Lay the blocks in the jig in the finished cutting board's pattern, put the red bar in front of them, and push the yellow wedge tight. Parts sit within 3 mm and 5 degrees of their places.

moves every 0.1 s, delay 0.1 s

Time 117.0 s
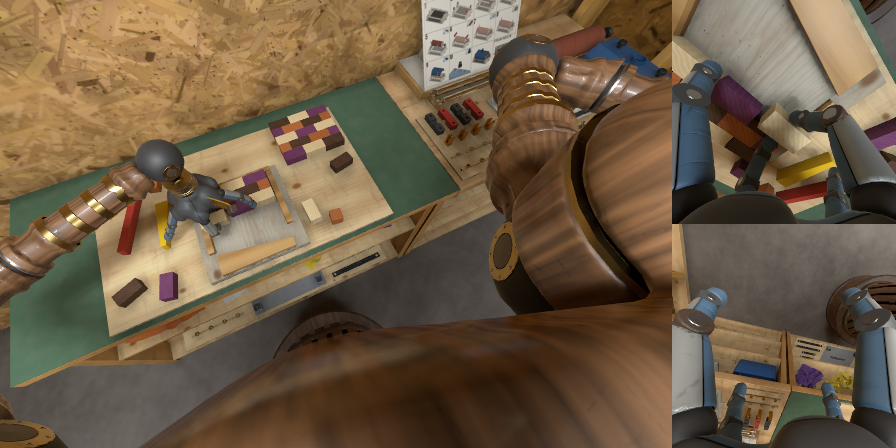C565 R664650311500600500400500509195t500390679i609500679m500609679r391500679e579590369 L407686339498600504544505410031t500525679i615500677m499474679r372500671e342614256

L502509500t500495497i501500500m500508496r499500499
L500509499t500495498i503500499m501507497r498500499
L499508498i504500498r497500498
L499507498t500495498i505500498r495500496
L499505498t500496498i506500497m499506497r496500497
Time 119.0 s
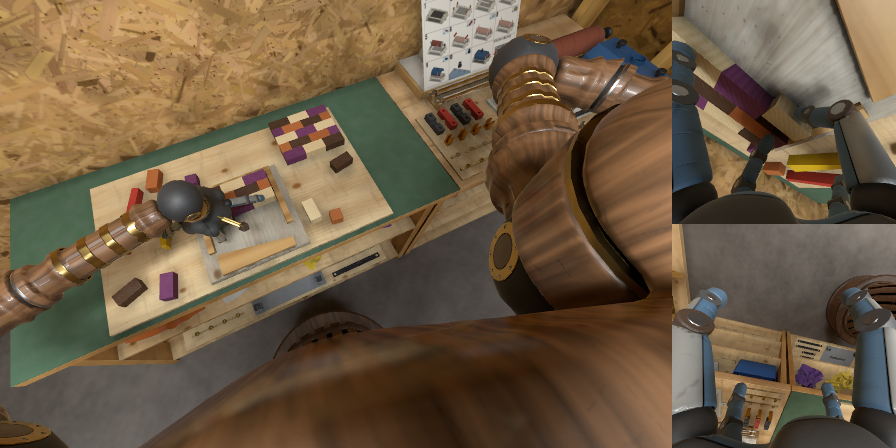C565 R664650312500600500400500509195t500390679i609500679m500609679r391500679e579590370 L405689345483592536540539417048t500534679i640500662m500466679r358500661e342619248

L495500506
Li501500499
Li501500499r498500498
Lt500499500i502500498
Lr497500497
L500500498
L501499495i503500497
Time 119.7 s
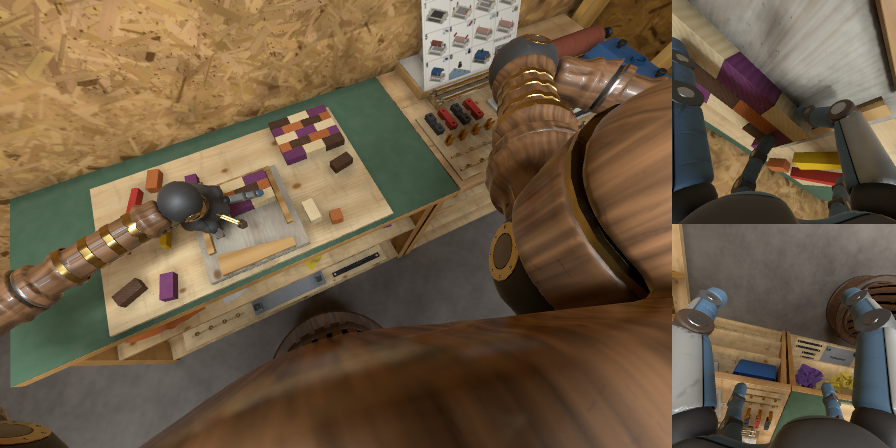C565 R664650312500600500400500509195t500390679i609500679m500609679r391500679e579590369 L403690348482590539539543419048t500534679i644500660m500466679r357500660e342618247

L503496492
L504481493
L507468497499501500500e497489513
L525471500496501500500e506493532
L545483502493502499500e520504547
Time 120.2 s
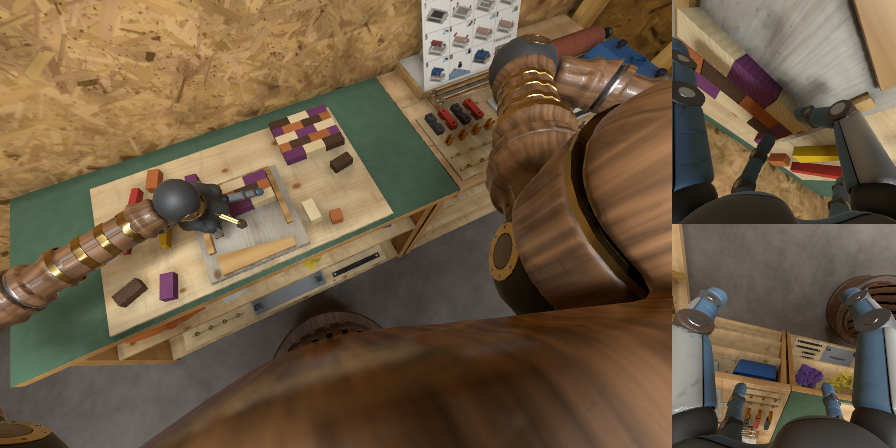C565 R664650312500600500400500509195t500390679i609500679m500609679r391500679e579590369 L406682346482590539539543418048t500534679i644500660m500466679r356500660e341616248

L556492502492502499500e529510553
L558496502492502499500e534511552
L557498501492502499500e537511548
L556499501492502498500e539510545
L556499501492503498500e540507543
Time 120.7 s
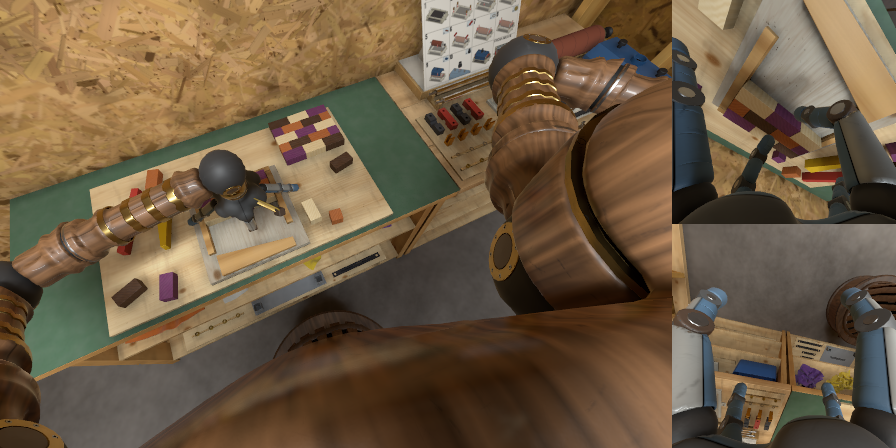C565 R664650311500600500400500509195t500390679i609500679m500609679r391500679e579590369 L434678346485595526536530412048t500534679i644500660m500466679r356500660e356620274

L556499501492503498500e537492548
L556499502493503498500e535480550
L556499502493502497500e537477548
L556500501492502497500e542487539
L556502502492503497500e546498530
